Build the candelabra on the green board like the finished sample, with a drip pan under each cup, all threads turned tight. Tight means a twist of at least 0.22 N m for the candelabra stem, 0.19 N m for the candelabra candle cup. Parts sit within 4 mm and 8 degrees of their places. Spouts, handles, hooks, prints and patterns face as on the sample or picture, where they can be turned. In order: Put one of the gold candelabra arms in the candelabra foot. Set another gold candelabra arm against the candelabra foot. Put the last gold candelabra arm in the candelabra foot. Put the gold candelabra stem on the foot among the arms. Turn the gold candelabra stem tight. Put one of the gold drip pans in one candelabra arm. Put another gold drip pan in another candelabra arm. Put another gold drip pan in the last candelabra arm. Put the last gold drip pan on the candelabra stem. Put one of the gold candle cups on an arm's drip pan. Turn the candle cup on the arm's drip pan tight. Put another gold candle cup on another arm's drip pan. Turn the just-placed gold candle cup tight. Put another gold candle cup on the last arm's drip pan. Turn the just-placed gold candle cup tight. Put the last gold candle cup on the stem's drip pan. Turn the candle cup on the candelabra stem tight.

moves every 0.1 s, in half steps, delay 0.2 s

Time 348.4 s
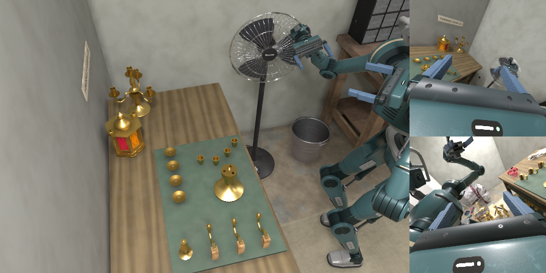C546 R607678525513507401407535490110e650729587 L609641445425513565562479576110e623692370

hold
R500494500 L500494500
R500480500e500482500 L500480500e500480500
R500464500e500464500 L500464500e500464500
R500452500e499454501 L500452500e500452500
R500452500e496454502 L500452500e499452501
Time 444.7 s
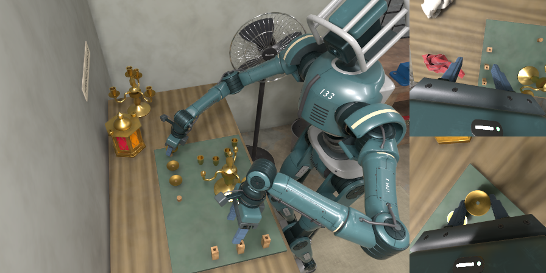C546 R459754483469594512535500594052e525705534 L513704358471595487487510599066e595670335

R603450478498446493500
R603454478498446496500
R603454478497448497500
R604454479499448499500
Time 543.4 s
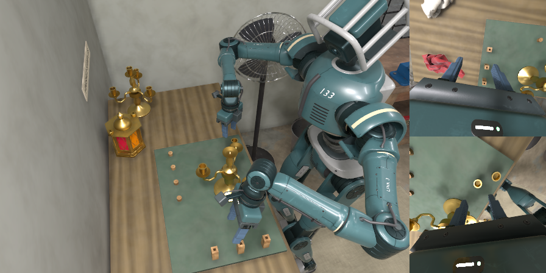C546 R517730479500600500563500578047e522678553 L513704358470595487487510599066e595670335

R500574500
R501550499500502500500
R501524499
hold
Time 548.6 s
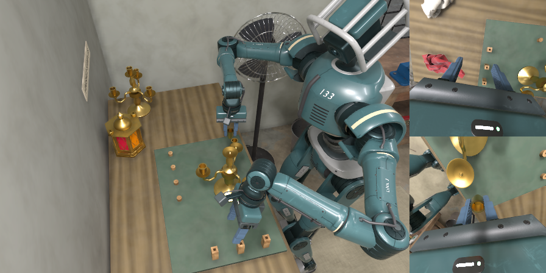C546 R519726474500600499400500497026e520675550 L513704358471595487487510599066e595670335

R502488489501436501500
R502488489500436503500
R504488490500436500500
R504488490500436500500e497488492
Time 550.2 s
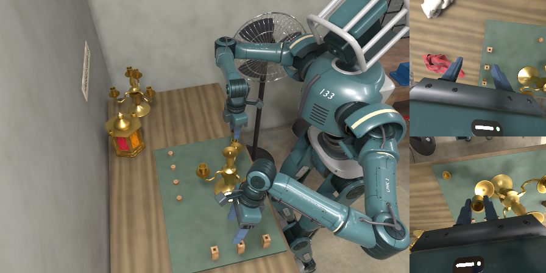C546 R522716463499600499543499410026e516669538 L513704358471595487487510599066e595670335

R505500486500436500500
R505506488501436501500
R501512493500440503500
R501512496499448501500
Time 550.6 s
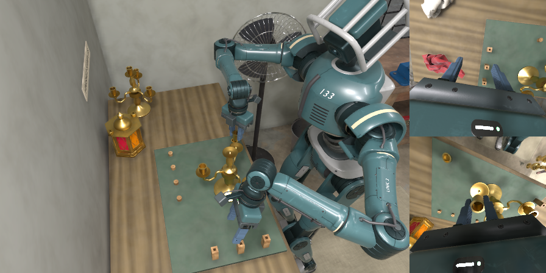C546 R523716460500600499576499435026e516670536 L513704358471595487487510599066e595670335

R501508499500468500500
R500502500
hold
R500498500500500500500
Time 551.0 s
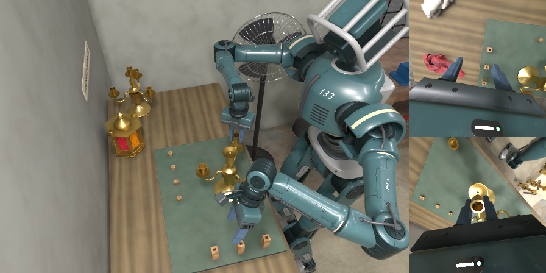C546 R523718460499600498592500461026e515671535 L513704358471595487487510599066e595670335

R500500500
R500510500
R501522499
R501524499
R503520500
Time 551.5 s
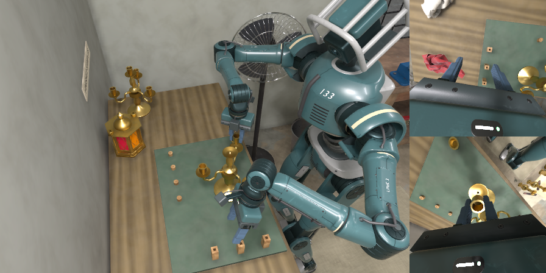C546 R523720460499600499592500461026e515671535 L513704358470595487487510599066e595670335

R501512501
hold
hold
hold
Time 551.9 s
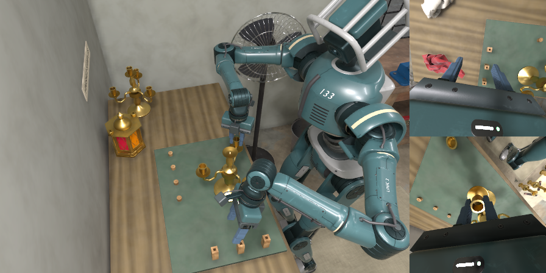C546 R524723460499600498592500461026e516674535 L513704358470595487487510599066e595670335

R499500499
R499502499
R501506499
R500508500
R500508500
R500510500
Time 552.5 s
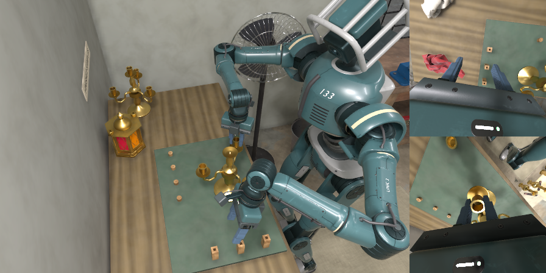C546 R524724459499600499592500461026e516674535 L513704358471595487487510599066e595670335

R500510500
R500510500
R500508500
R500500500
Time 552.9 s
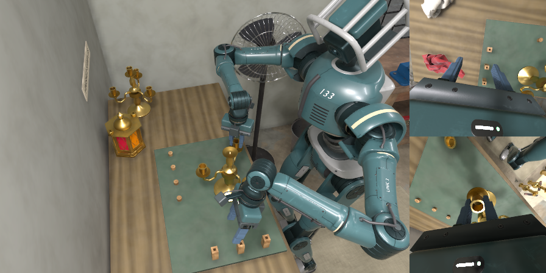C546 R523726459499600498592500461026e516675535 L513704358470595487487510599066e595670335

hold
hold
R500500500
hold
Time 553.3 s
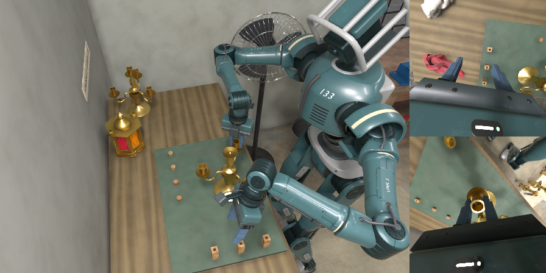C546 R523726459499600498592500461026e516675535 L513704358471595487487510599066e595670335

hold
R500500500500544500500
R500500500500590500500
R500500500499608499500
R500502500499610499500
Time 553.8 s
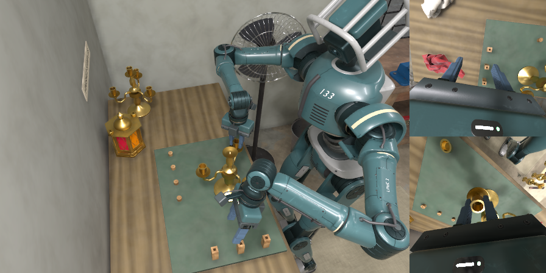C546 R523726459499600498581500442026e516675535 L513704358470595487487510599066e595670335

R500500500500612497500
R500500500500610497500
R500502500499610499500
R500502500499612499500
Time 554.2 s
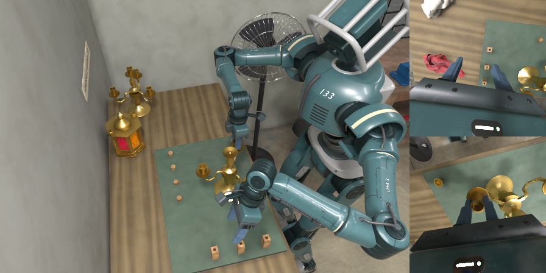C546 R523726459499600499503499400026e516677534 L513704358470595487487510599066e595670335

R500500500499610499500
R500500500500610497500
R500500500499610499500
R500500500499610499500
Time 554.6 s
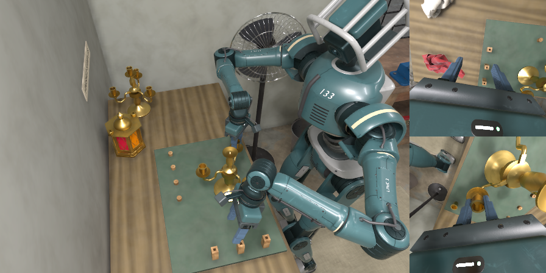C546 R524726459499600499437498423026e516679534 L513704358470595487487510599066e595670335

R500500500499610499500e500502500
R500500500499610499500
R500500500499610499500
R500500500499606499500
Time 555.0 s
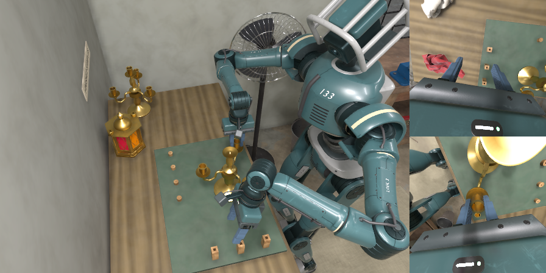C546 R524726459499600499400499493026e516680534 L513704358471595487487510599066e595670335

R500500500499580499500
R500500500500552500500
R500500500500540500500
R500500500500536500500
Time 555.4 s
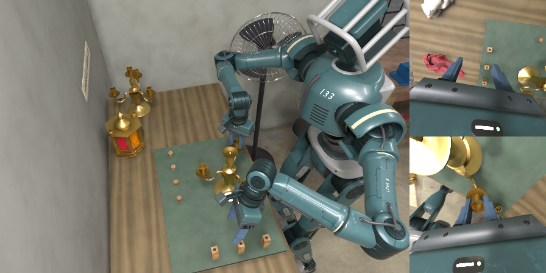C546 R524726459499600499420500560026e517682534 L513704358470595487487510599066e595670335

R500500500500536500500
R500500500500536500500
R500500500500536500500
R500500500500536500500
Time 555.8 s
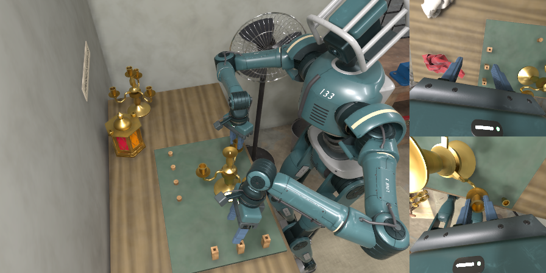C546 R524726459499600499437500577026e517683534 L513704358470595487487510599066e595670335

R500500500500536500500
R500500500500536500500
R499500499500536500500
R499500499500542500500
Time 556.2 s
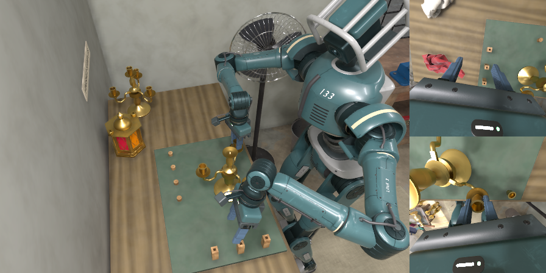C546 R524726459499600499463501593026e517684534 L513704358470595487487510599066e595670335

R500502500497566500500
R500502500497594500500
R499500499499606499500e499494501
R499500499500610497500e496480502
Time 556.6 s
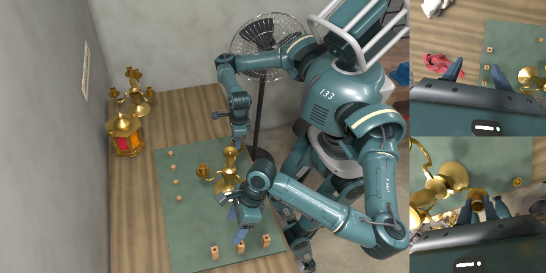C546 R524726460499600498501502600026e517685534 L513704358470595487487510599066e595670335

R499500499499610499500
R500502500499602499500
R500502500500566500500
hold
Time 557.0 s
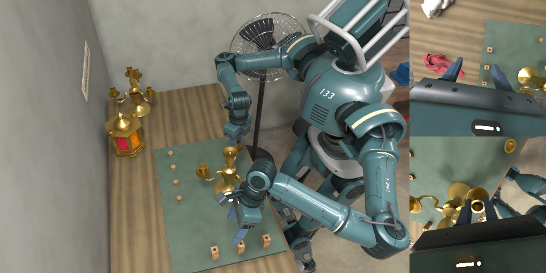C546 R524726460499600498579502562026e517685534 L513704358470595487487510599066e595670335

R499500499500504500500
hold
R500502500500500500513
hold
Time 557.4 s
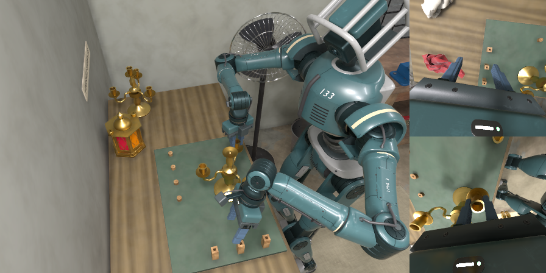C546 R524726460499600498585501553026e517685534 L513704358471595487487510599066e595670335

hold
hold
R500500500500492500500
R500500500501456501500
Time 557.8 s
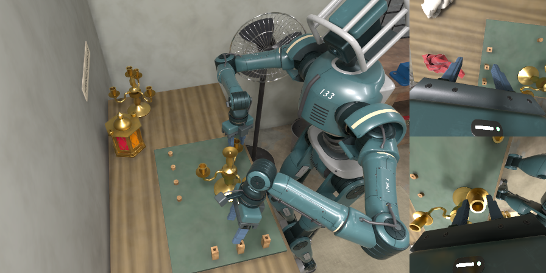C546 R524727459499600498585501553039e517685534 L513704358471595487487510599066e595670335

R499500499501418501500
R499498499501400501500
R499498501501398501500
R499500501501396501500
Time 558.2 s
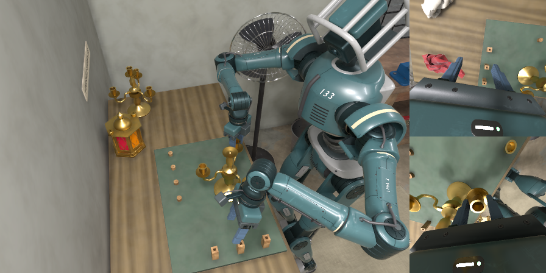C546 R523727459499600499557501582039e517684534 L513704358470595487487510599066e595670335

R500500500500396500500
R500500500499396501500
R500500500500396503500
R500500500500396503500
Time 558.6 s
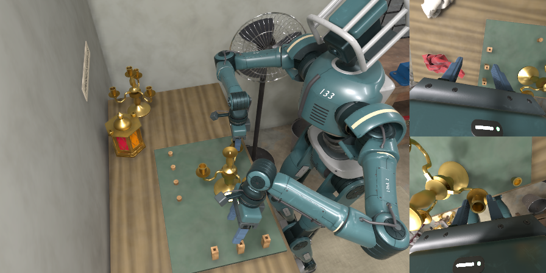C546 R523726459500600498474501596039e517682534 L513704358470595487487510599066e595670335

R500500500501396501500
R499500501501396501500
R500500500501396501500
R500500500500396500500
